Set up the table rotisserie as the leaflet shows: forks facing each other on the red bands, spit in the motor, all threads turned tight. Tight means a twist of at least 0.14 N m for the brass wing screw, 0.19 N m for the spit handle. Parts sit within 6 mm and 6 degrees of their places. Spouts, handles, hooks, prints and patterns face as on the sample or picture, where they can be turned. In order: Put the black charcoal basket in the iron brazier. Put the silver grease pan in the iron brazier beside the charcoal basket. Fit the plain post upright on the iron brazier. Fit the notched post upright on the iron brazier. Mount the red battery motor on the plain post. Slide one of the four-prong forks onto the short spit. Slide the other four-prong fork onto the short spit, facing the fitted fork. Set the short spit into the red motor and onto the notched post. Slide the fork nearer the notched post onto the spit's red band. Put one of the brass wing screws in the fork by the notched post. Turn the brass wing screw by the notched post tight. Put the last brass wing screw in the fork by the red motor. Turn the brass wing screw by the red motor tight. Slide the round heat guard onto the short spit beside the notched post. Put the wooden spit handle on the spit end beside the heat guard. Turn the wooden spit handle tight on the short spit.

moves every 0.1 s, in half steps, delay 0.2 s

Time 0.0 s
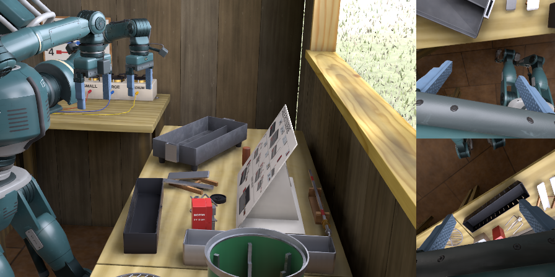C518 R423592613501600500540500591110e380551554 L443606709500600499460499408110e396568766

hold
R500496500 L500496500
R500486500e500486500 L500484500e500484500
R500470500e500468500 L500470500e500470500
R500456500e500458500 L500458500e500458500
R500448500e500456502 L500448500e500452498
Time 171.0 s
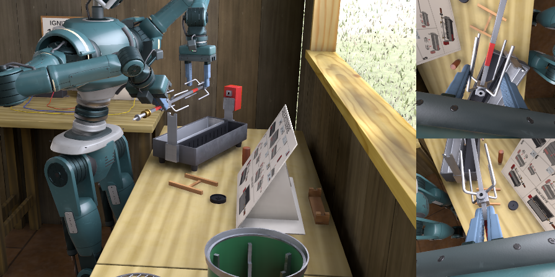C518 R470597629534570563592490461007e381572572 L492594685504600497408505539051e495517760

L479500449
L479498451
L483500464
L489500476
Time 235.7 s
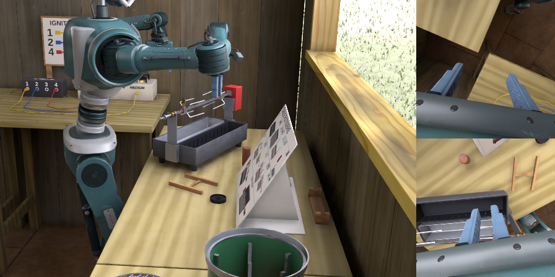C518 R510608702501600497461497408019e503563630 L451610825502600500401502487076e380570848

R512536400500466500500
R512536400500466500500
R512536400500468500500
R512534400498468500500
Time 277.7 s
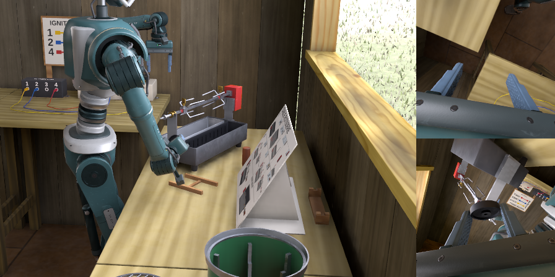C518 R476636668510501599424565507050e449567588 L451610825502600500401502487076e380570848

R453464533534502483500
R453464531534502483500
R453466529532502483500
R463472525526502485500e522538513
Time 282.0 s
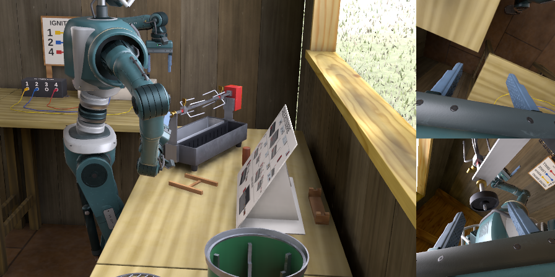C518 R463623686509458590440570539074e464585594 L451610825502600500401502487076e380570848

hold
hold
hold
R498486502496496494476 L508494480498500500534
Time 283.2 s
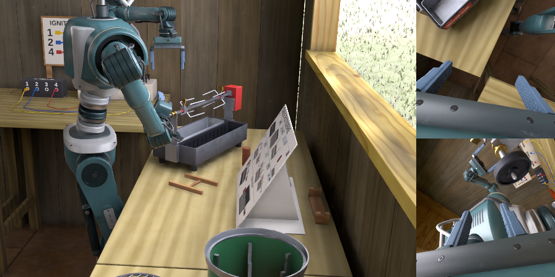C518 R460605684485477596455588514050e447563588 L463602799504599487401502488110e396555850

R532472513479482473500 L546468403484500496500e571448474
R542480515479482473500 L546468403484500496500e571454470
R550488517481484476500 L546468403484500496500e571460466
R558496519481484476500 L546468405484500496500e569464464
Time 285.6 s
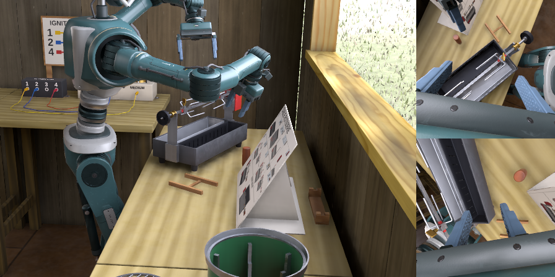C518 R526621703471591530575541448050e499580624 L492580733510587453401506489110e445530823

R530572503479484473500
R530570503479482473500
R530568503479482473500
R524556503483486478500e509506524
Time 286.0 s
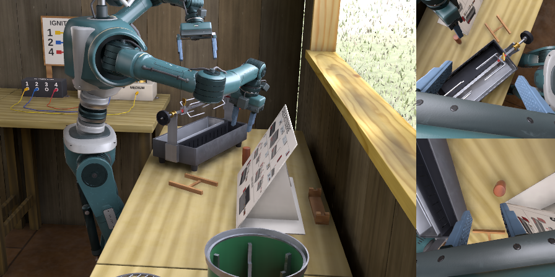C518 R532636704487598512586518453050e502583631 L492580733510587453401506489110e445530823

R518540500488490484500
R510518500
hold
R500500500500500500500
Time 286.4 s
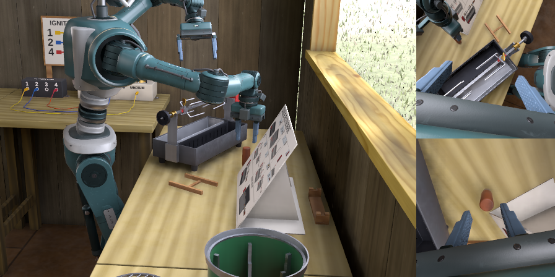C518 R537646704500600501592501460050e504584636 L492580733510587453401506489110e445530823

hold
R500502500
R498514500
R498528500
R500536498
R502538500
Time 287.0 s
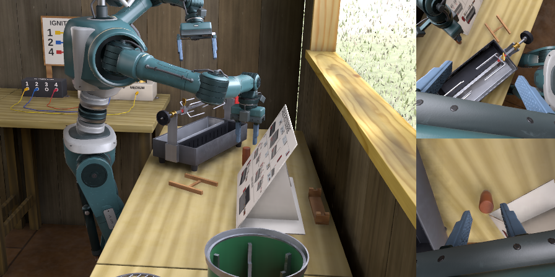C518 R537649704500600500592500460050e504585637 L492580733510587453401506489110e445530823

R500540500
R500540500
R500540500
R500538500
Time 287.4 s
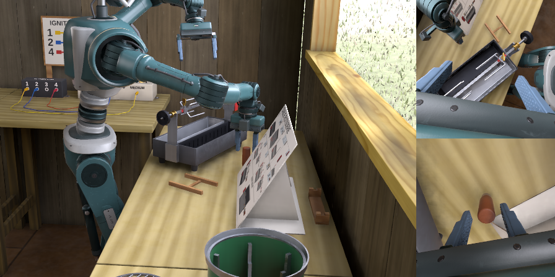C518 R537657704500600500592500460050e504589638 L492580733510587453401506489110e445530823

R500524500
hold
hold
R500498500
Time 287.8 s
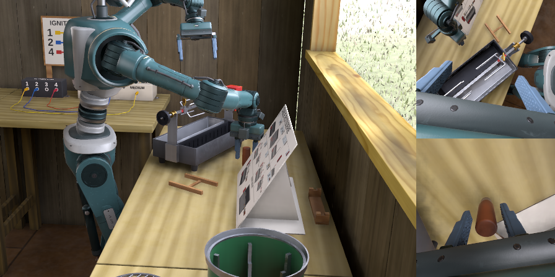C518 R537663704500600500592500460050e503592639 L492580733510587453401506489110e445530823

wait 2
R500500500500500500460
R500500500500500500460
R500500500500500500460
R500500500500500500463
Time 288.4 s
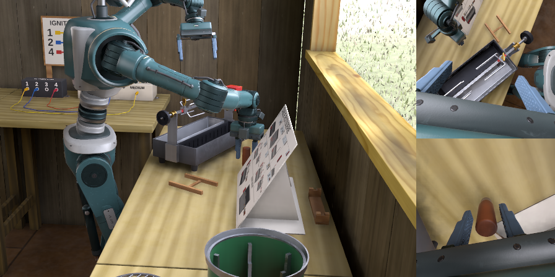C518 R537663704501600500592500460042e503592639 L492580733510587453401506489110e445530823

hold
hold
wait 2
R500484500
R500462500
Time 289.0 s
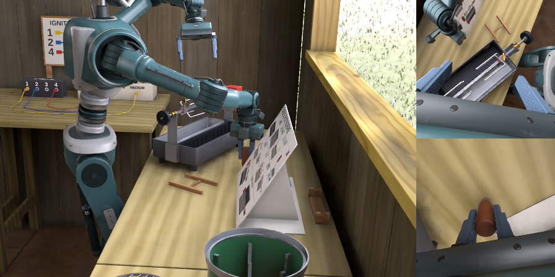C518 R537663704501600500592500460027e503592639 L492580733510587453401506489110e445530823

R500434500
R500414500
R500400500
R500396500
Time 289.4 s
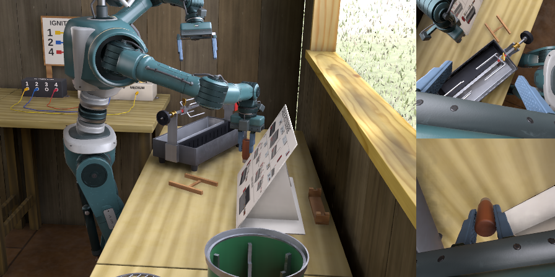C518 R537656704501600500592499460027e504589637 L492580733510587453401506489110e445530823

R500394502
R500398500
R500418500
R500442500
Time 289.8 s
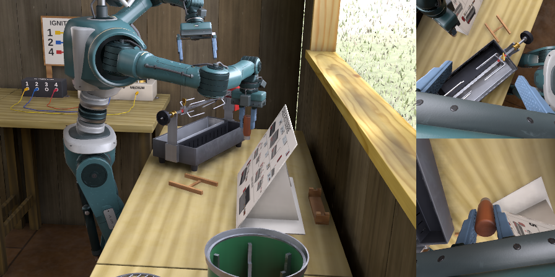C518 R537634704501600500592500460027e505580636 L492580733510587453401506489110e445530823

R500470500
R500488500
hold
hold
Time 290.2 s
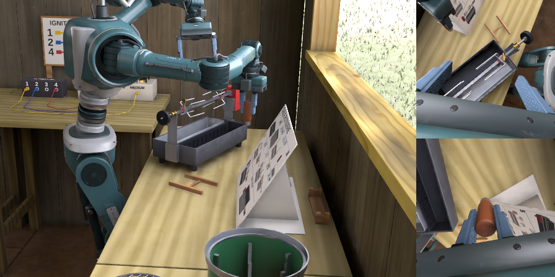C518 R537621704501600500592500461027e506575636 L492580733510587453401506489110e445530823

B499501499
B495504490
B488511475
B480520458
B473527445
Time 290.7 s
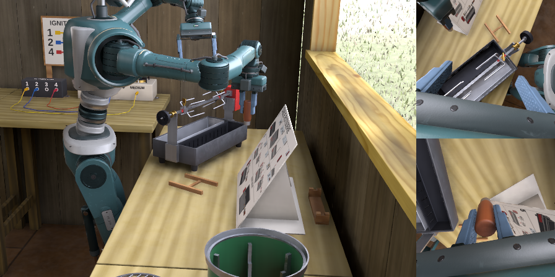C518 R536621703500600500592500460027e504575635 L491580732510587453401506489110e445530823

B469531436
B468532433
B470530435
B474526443
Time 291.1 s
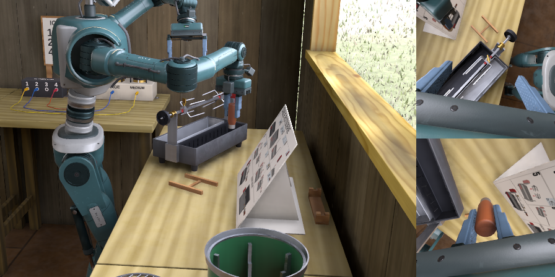C518 R520620691501600500584500446027e478575628 L480580726503587452400506504110e448530822

B480520456
B488513473
hold
hold
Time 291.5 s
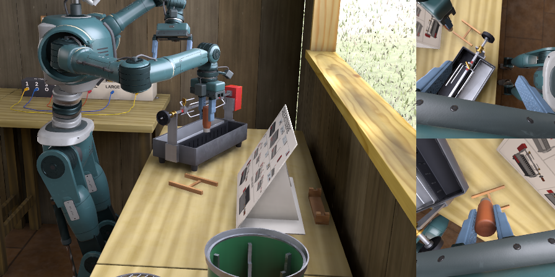C518 R500620680501600500574499433027e449575625 L466580721495587452402506521110e452530821

hold
hold
hold
hold
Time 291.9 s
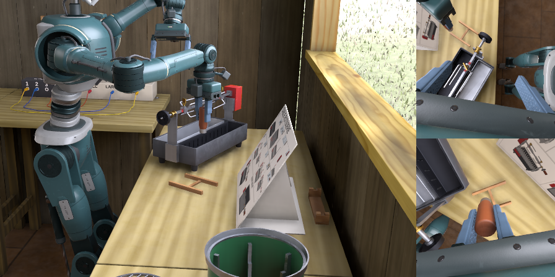C518 R499621679500600500573500432027e446575625 L466580721494587452403506523110e452530821

hold
R496488500506502498500
R488474500516504496500
R482458500524508493500
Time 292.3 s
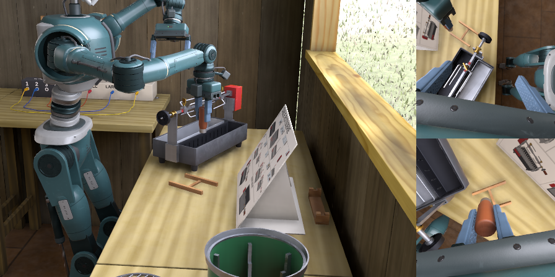C518 R498620679501600500573500432027e446575625 L466580721494587452403506523110e452530821

R476448501530510493500
R472444501534512491500
R470448501536512491500
R466454499534510491500
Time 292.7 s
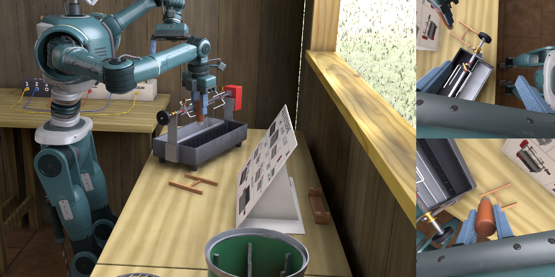C518 R495613679505599516570507429027e439574619 L466580721494587452403506523110e452530821

R462462497534510491500
R456472497536510491500
R452478495536510493500
R448482495534510493500
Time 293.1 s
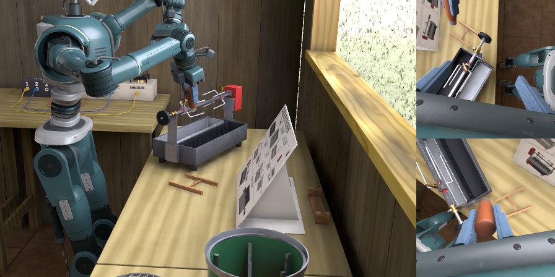C518 R488603679515591539565521427027e426574609 L466580721494587452403506523110e452530821

R444488493534510491500
R444496493534510491500
R446500493534510491500
R450508495536510491500
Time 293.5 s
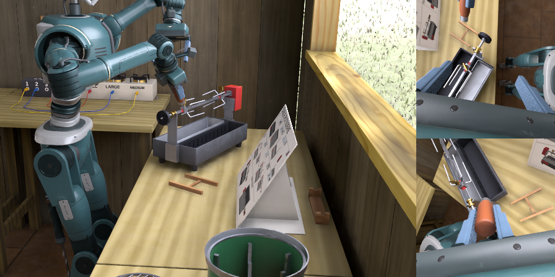C518 R477599678524577560561536430027e405574601 L466580721494587452403506523110e452530821

R454514495536508491500
R460520493534510491500
R466526493534510491500
R470534495534510491500
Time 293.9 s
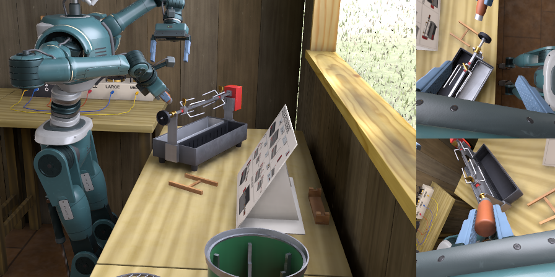C518 R466601676533557575559549437027e382567599 L466580721494587452403506523110e452530821

R476540495534510491500
R480546496534510491500
R482550496534508491500
R480552498534508491500
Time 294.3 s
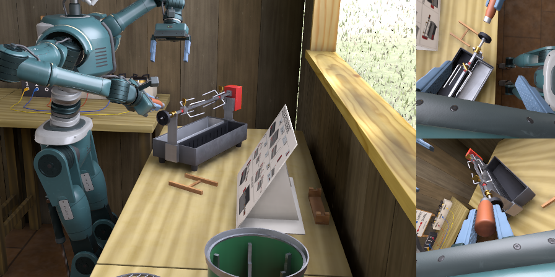C518 R460608675543534584558561446027e372564600 L466580721494587452403506523110e452530821

R482550498532510491500
R486542496526508491500
R490530496516506488500
R496516498491502466500
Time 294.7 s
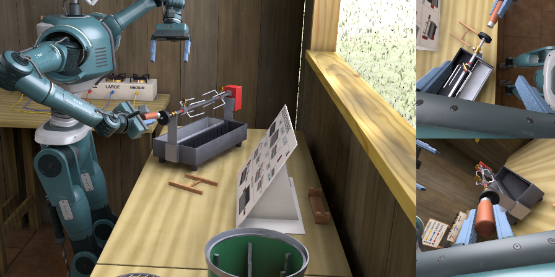C518 R456619674550509586559569458027e374569600 L466580721494587452403506523110e452530821

R498504500467500439500
R500498502456500425500
R500500502458500429500
R500500500473500455500
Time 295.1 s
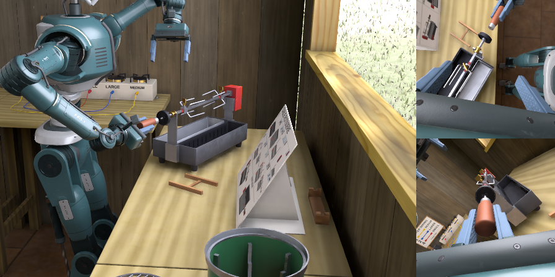C518 R455623673553500585573551455027e379571599 L466580721494587452403506523110e452530821

R500500500488500482500
hold
hold
hold
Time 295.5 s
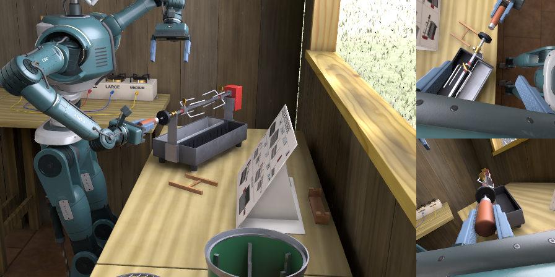C518 R455623673553500585584513447027e379571599 L466580721494587452403506523110e452530821

hold
hold
R502498498
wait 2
R500500500
hold
R502500506
R510500516
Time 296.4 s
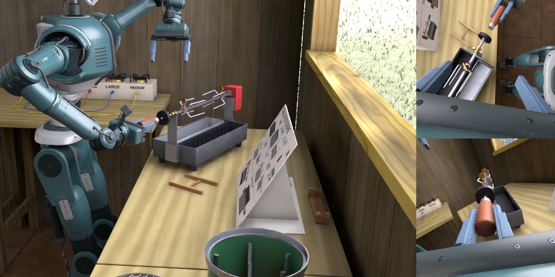C518 R455623673553500585584513447027e379571599 L466580721494587452403506523110e452530821

R513500522
R513500522
R508500514
R504500506
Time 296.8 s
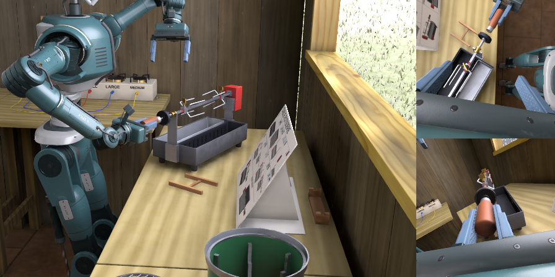C518 R457623676553500585584513447027e381572599 L466580721494587452403506523110e452530821

hold
R500500500
hold
R500500502
R502500506
R504500508
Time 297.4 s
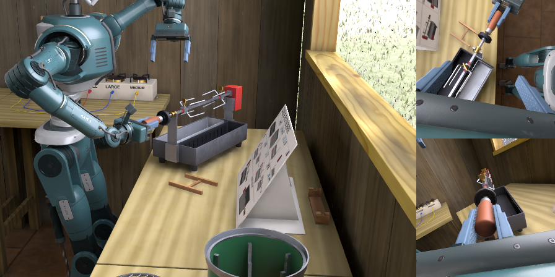C518 R458623678553500585584513447027e383572599 L466580721494587452403506523110e452530821

R506500510
R506500510
R508500512
R506500508
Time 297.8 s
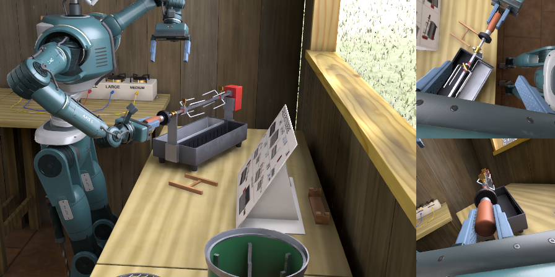C518 R459623680553500585584513447027e385573599 L466580721494587452403506523110e452530821

hold
hold
hold
R502500504
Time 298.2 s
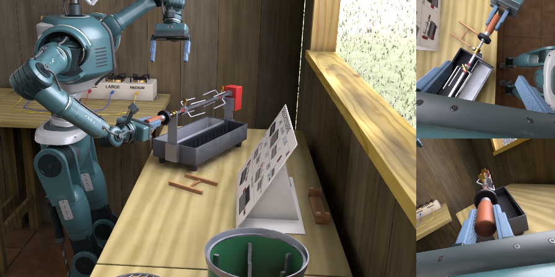C518 R459623681553500585584513447027e386573598 L466580721494587452403506523110e452530821

hold
R502500504
hold
hold
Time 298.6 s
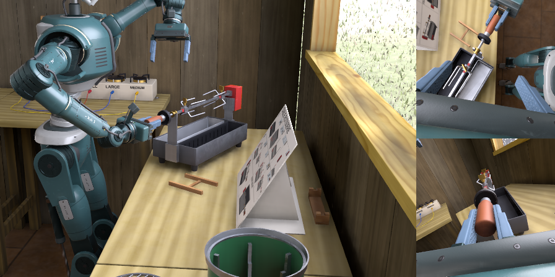C518 R459623681553500585584513447027e387574599 L466580721494587452403506523110e452530821

R502500504523500539500
R502500504546502577500
R502500504558502595500
R502500504560502595500
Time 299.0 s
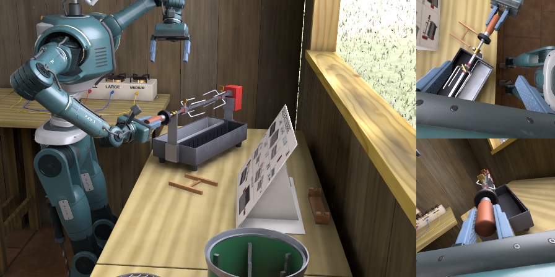C518 R459623681553500585580533450027e387574599 L466580721494587452403506523110e452530821

R502500504558502595500
R504500502558500597500
R504500502560502597500
R502500504558502597500
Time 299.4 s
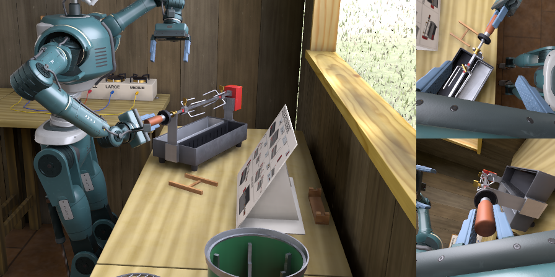C518 R459623681553500585535591478027e387573599 L466580721494587452403506523110e452530821

R502500504558502597500
R502502504558502597500
R502502502558500597500
R502502502558500597500
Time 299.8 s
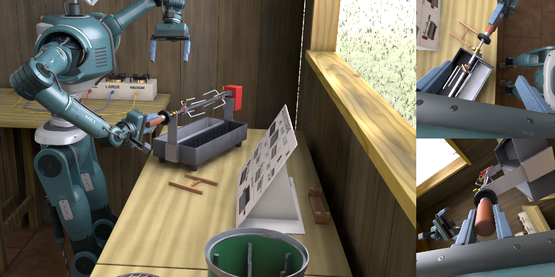C518 R459623681553499585476596515027e387574599 L466580721494587452403506523110e452530821

R502502504558500597500
R502502504558500597500
R502502504558500597500
R502502504558500597500
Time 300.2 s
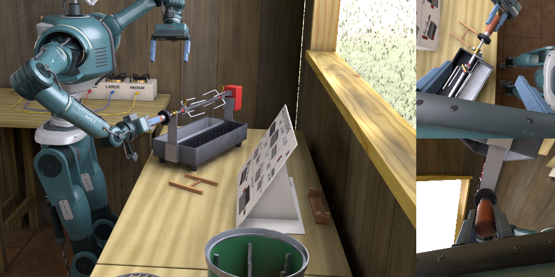C518 R460623681553499585421536550027e387574599 L466580721494587452403506523110e452530821

R502502504558500597500
R502502502558500597500
R502502504558500597500
R500502504558500597500
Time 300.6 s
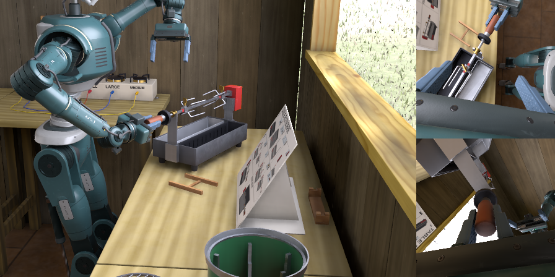C518 R460623681553499584424457548027e387574599 L466580721494587452403506523110e452530821

R500502504558500597500
R502502502558498595500
R502502502558498595500
R500500504558500597500
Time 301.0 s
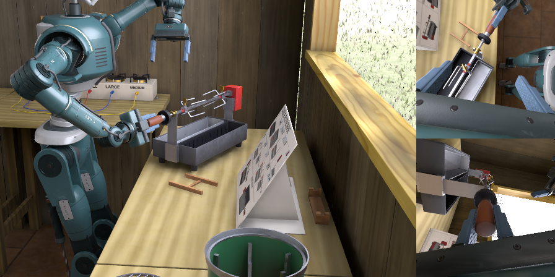C518 R460623681554499584474405516027e387574599 L466580721494587452403506523110e452530821

R500500504560500597500
R500500504560500595500
R500500502560500595500
R500500502556500589500
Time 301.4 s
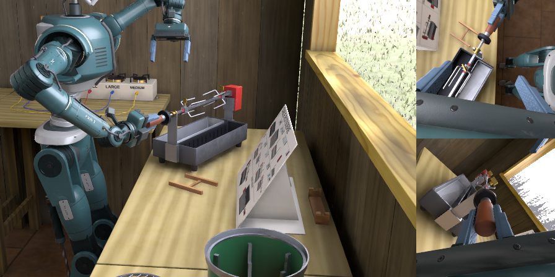C518 R460623681554500584540412474027e387574599 L466580721494587452403506523110e452530821

R498500496535500557500
R494500492513500522500
hold
hold
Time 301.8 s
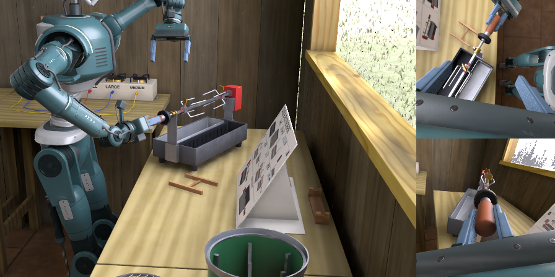C518 R459623681554500584575455452027e386573599 L466580721494587452403506523110e452530821

R498500498
hold
R500500498500498500512
R500500500
